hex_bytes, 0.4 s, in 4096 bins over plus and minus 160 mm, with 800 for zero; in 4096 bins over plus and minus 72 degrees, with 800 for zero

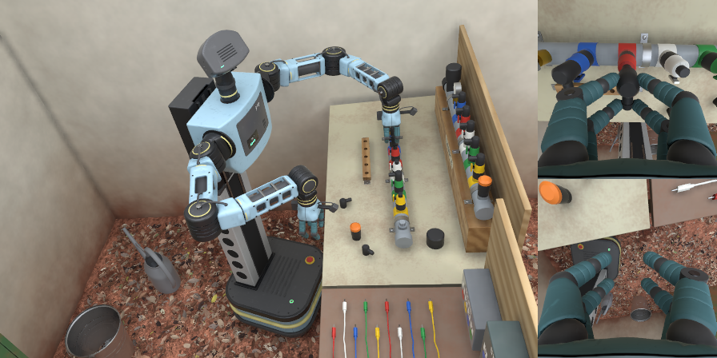R -93 1164 1004, 0 100 0, -30 0 -95, 35, tips 18 -25 131, 19 26 131, -19 25 131, -19 -25 131. L 227 1190 1425, -1 100 0, -11 0 -99, 17, tips 19 17 130, 19 -16 131, -19 -12 131, -19 13 131. Base. Camera 1380, -14 67 73, 98 20 0

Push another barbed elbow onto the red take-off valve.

800800800800800800B0A8008008008008008008008008008008008008127F48F88047F1800FC5800800800800800800800800800800800800800800800
